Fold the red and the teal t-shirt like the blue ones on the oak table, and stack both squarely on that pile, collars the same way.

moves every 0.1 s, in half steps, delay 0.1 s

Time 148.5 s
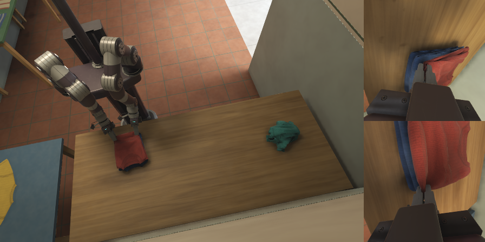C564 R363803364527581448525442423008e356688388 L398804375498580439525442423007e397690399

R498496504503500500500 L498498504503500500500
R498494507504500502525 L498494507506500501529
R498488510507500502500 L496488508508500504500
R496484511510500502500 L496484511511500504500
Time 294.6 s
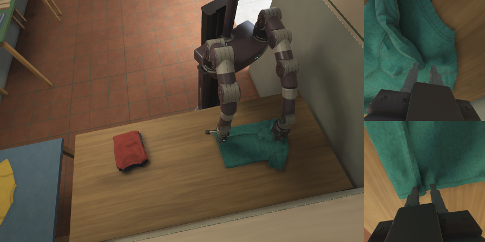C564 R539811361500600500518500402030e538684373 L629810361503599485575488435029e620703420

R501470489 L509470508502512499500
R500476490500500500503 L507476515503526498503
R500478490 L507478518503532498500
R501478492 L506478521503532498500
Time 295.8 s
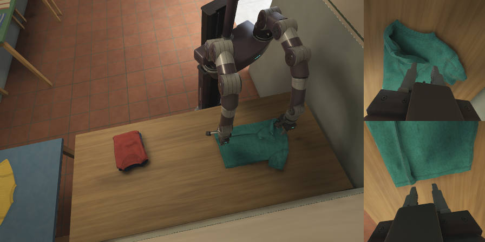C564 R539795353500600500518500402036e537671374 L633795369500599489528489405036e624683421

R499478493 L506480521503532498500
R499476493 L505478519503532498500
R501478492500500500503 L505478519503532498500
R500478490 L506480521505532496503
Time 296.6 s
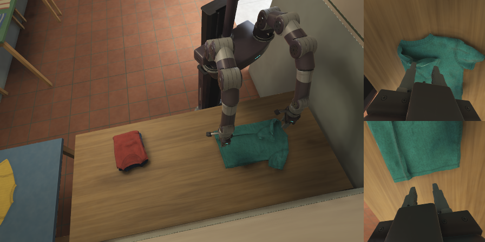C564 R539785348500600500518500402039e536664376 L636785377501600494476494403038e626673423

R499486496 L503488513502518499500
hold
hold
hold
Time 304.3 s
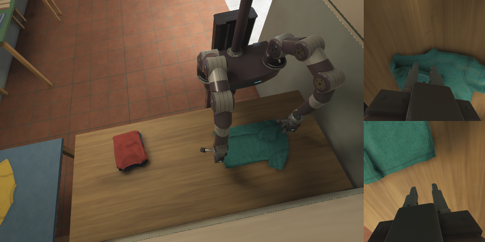C564 R530794326500600500506500400036e527673354 L644806375500600500482500402028e642678379

R508504501500498500500 L492486473500490500503
R517508499500496500500e506508501 L483474447500480500504e474480477
R522510498500496500500 L480468439500476500500
R522510498500496500500 L481470441500476500500
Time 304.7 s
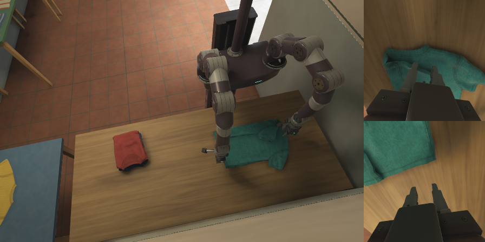C564 R532796325500600500507500400036e529674354 L642802367500600500492500400032e639675377

R520508499500496500500 L482470440500478500500
R520508499499496498500 L482468440498478501503
R521508501499496498500 L482468440498476501500
R522508498500496500500 L482472440500478500500
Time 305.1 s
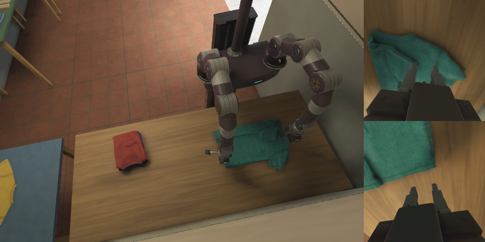C564 R537798325500600500510500401036e532677354 L638796354500600500510500401035e633671374

R520510497500496500500 L484492441500488500500
R518510501500496500500 L487512442
R517508499500496500500 L487520442
R519508498500496500500 L488520440
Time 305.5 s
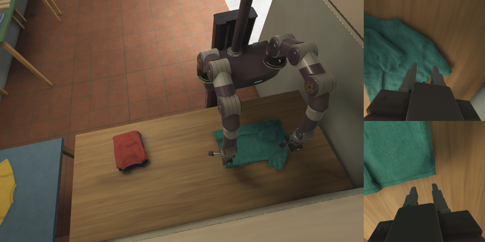C564 R541800324500600500513500401036e536680354 L635795342500600501518501402035e629673371

R520508499499496498500 L488520440
R518508501499496498500 L487520442
R518510501500496500500 L487520442
R517508499500496500500 L489518448
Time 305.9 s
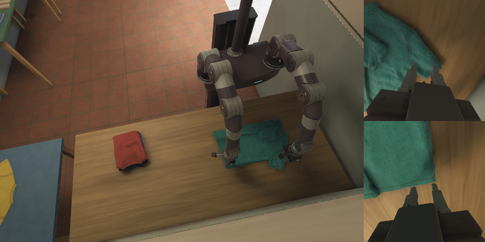C564 R546803323500600500517500401036e538683354 L631800326500600501518501402035e626684367

R510504500 L493510469
L498502491
hold
hold
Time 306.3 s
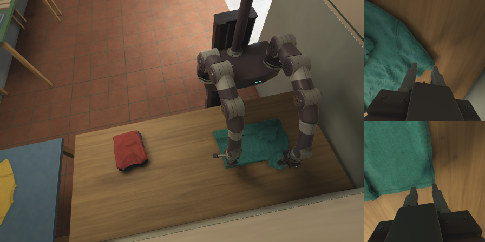C564 R548804323500600500518500402036e540685354 L630803320500600501518501402035e624692366

R500508503 L498510501
R500518500 L500522500
R502522499 L500526500
R502520499 L502524499
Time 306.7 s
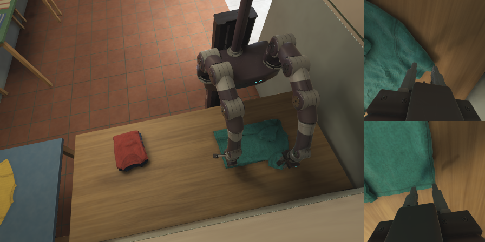C564 R548807323500600500518500402036e540687354 L630806320500600500518500402035e624695366

R501520502 L500524500
R501520502 L498526501
R500520503 L498526501
R500520500 L500524500
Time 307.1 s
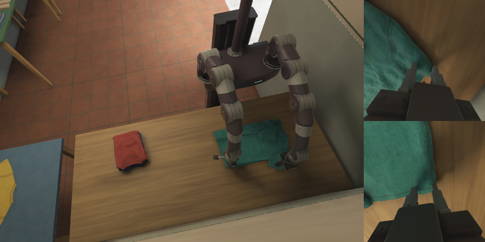C564 R548812322500600500518500402036e540692353 L630812320500600500518500402035e624703367

R500520500 L500524500
R500518500 L500522500
R500510500 L500514503
hold
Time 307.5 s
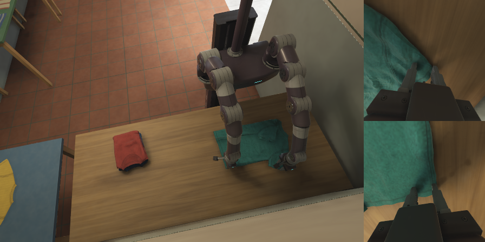C564 R548817322500600500518500402036e540697353 L630818319500600501518501402035e624710368

hold
hold
L501500502
R500500503 L500502503
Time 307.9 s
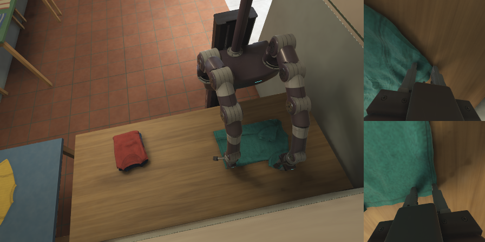C564 R548816322500600500518500402036e540697353 L630818319500600500518500402035e624711369

L500502503
hold
hold
R500500503500500500495 L498502504500500500495
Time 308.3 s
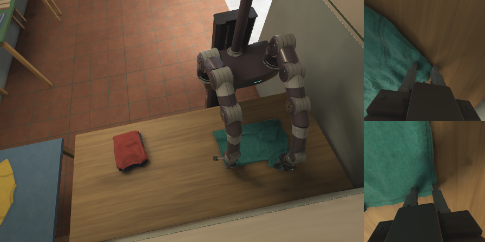C564 R548816322500600500518500402036e540697353 L630818319500600500518500402035e624712369

R499500506500500500490 L498502507500500500490
R499500508 L499500508
R499500508500500500494 L499502508497500500494
R498500507 L498502510
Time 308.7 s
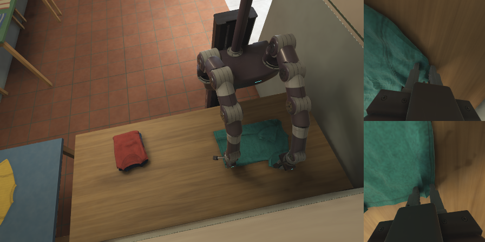C564 R548817323500600500518500402020e540697353 L630818320500600500518500402020e624711368

R498500507500500500495 L498502510500500500495
R498500510 L498500510
R498502510500500500495 L498502510500500500495
R499500508 L498502510
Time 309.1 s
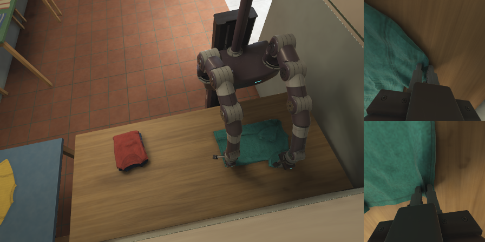C564 R548817324500600500518500402011e540696354 L630818321500600500518500402010e624709368

R498500510500500500497 L498500510500500500497
R498500510 L499500511
R498500507502500499497 L499502508
L498502507
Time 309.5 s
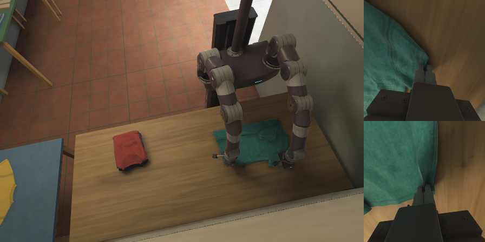C564 R548817325500600499518499402003e540696354 L630818322500600499518499402006e624707368

R500500503500500500505
hold
R500500503500500500495
hold
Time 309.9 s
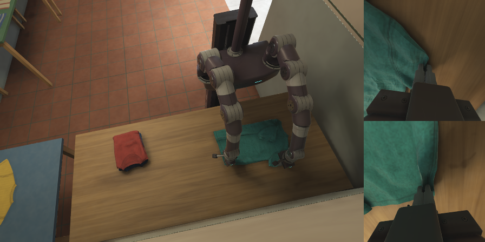C564 R548817326500600500518500402005e540696354 L630818323500600499518499402006e624707368

hold
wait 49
R501496492500500500520
R503490482500500500540
R504482476500500500528
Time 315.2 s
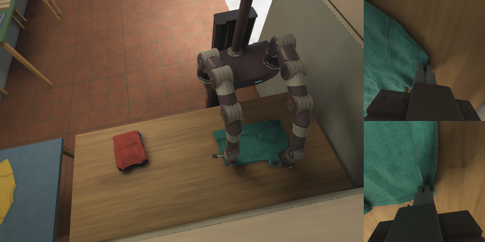C564 R548816325500600500518500402003e540696354 L630818323500600499518499402006e624707368

R501478479
R500484487
hold
hold
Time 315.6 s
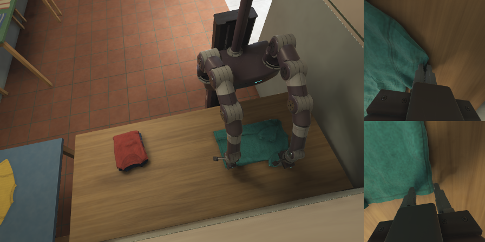C564 R548813320500600500518500402044e540694353 L630818323500600499518499402006e624707368

hold
R500506503501500502500
R501514504504500502500
R501516504
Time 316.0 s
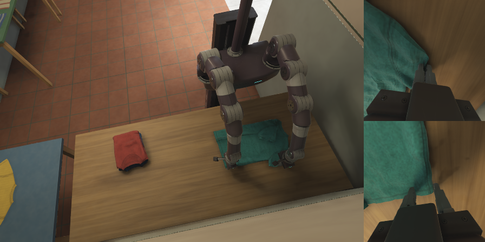C564 R548814321499600501518501402044e540695353 L630818323500600499518499402006e624707368

R500514503503500500500
R500508503503500500500
R500502503
hold
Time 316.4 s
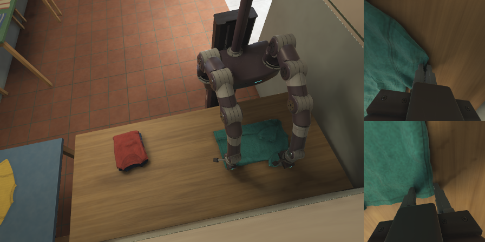C564 R548817321499600503518503402044e540699353 L630818323500600499518499402006e624707368

hold
R498500504500500500494
R498500507500500500490
R499500508
R499500508500500500493
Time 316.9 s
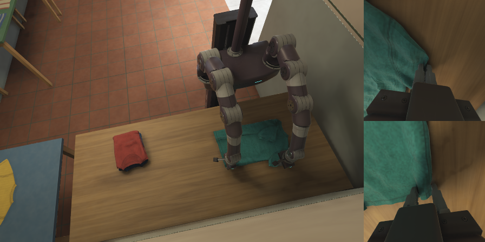C564 R548817321499600503518503402034e540699353 L630818323500600499518499402006e624707368

R498500510
R498500510500500500494
R499500508
R498500507500500500495
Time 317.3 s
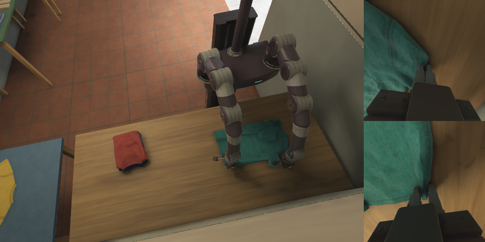C564 R548817323499600503518503402021e540698353 L630818323500600499518499402006e624707368

R498500507
R498500510502500499494
R498500510
R499500508500500500497
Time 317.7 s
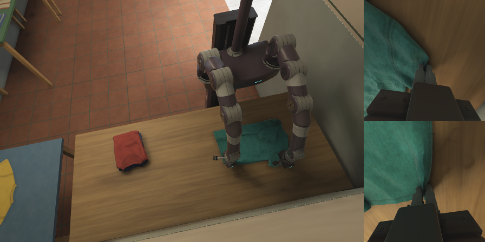C564 R548817324499600504518504402010e540697353 L630818323500600499518499402006e624707368

R499500508
R498500507
hold
R498500504
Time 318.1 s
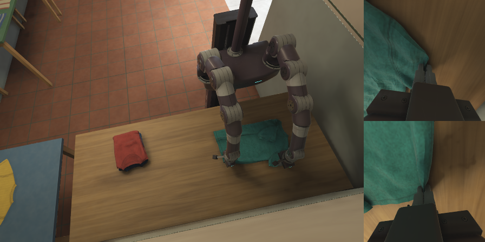C564 R548817325499600503518504402006e540697353 L630818323500600499518499402006e624707368

hold
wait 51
R498494504 L499484511
R498488507497500500500 L498468517
R498484507494500499495 L497460515
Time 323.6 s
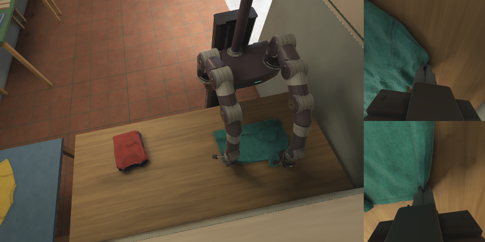C564 R547816326499600503518503402005e540696353 L629816324500600499518499402006e624705368

R498484507 L495458517
R498484507497500500500 L495458517
R499486508 L497460515
R499486508 L496464524
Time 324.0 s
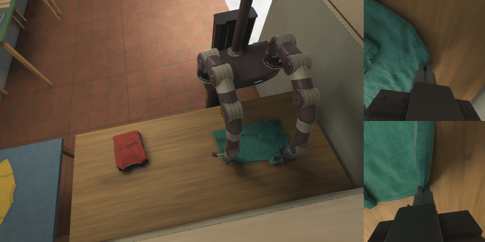C564 R547813327500600501518501402004e540692354 L629807327500600499518499402006e624693367

R497488512 L494470531
R497488512 L493472533
R496490514 L493470536
R496490514 L492470535
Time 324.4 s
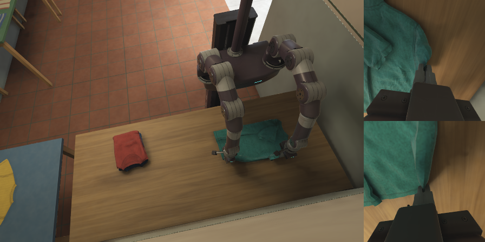C564 R547811329500600501518501402004e540689354 L628800333500600499518499402006e623683368

R497490512 L493474533
R498492514 L495482535
R498494514 L493490536
R497496515 L492494537
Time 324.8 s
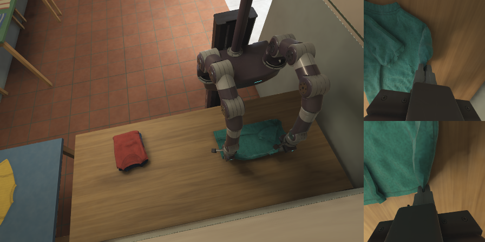C564 R546809332500600500518500402004e540686355 L627796340500600499518499402006e623674370

R497496515 L492492537
R496496514 L492492537
R497496515 L493494539
R497498515 L493504539
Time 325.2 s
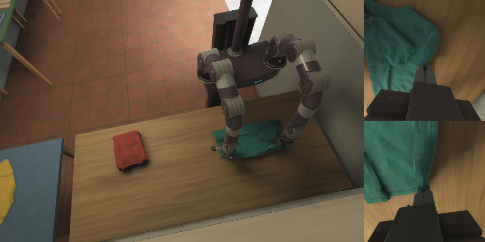C564 R546809334500600500518501402004e540685355 L625794348500600499518499402006e622670372

R497502515 L493512542
R497504515 L491514540
R497502515 L491516540
R496502514 L493516542
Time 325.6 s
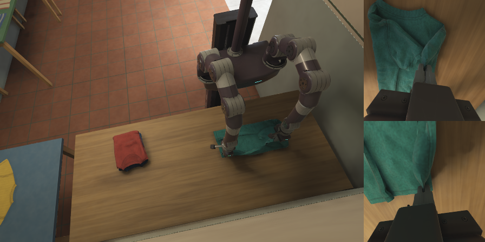C564 R545809338500600501518501402004e540685356 L623797357500600499518499402006e622670373

R496504514 L493516542
R498506514 L492522535
R499506511 L494528528
R498506510 L496530527
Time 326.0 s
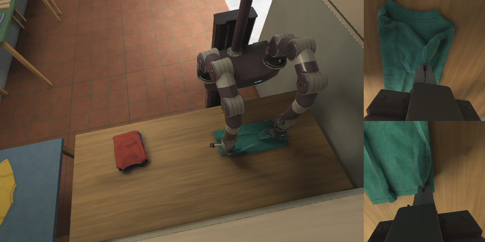C564 R544810340500600501518501402004e540685356 L622801365500600499518499402006e621673373

R496508511 L496530527
R497508512497500500500 L494530525500500500500
R499506511 L494528525
L497516515
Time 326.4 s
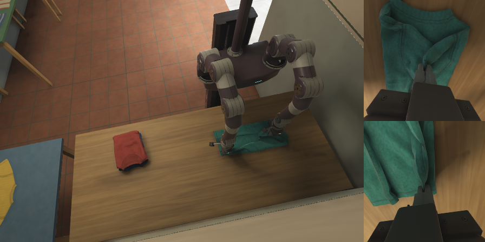C564 R544813343500600500518500402004e540687357 L621809371500600500518500402006e621680373

R498500504
hold
hold
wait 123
L496504514
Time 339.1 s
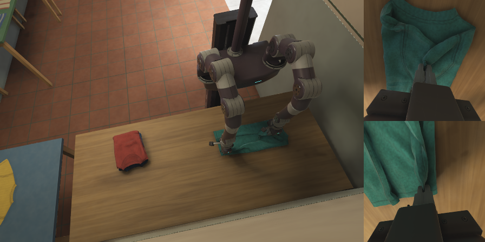C564 R544813343500600500518500402004e541687357 L620810372500600500518500402006e621682373

R500500503500500500518 L494508525500500500520
R499500511 L495506529
R497498518 L495504529
R496498521 L494502528
